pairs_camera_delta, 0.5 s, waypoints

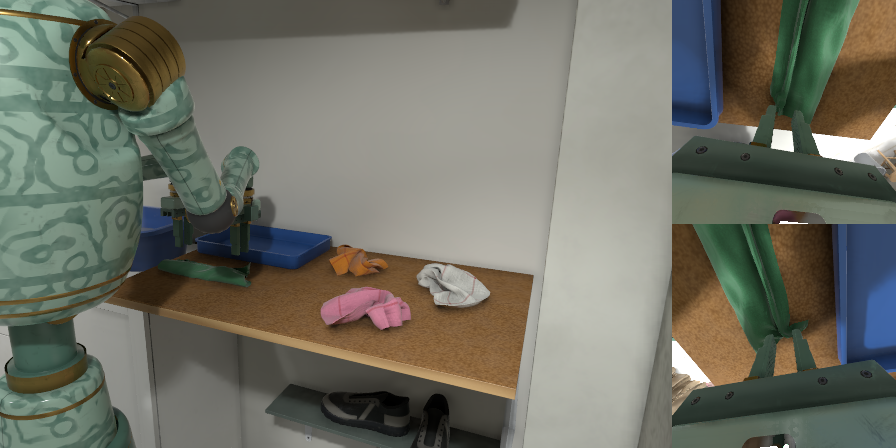R -240 62 1232, -4 98 20, 46 -16 87, 24. L -400 45 1293, -3 98 19, -44 16 -89, 24. Base. Camera 440, 1 -97 -25

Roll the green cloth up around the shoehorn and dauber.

R: position x=-26 y=-3 z=-29 rotation rx=+2.8 ry=-1.0 rz=-1.8 | L: position x=+3 y=-3 z=-29 rotation rx=+3.2 ry=+0.4 rz=-1.3 | base forward=+0 left=+0 turn_left=+0.0
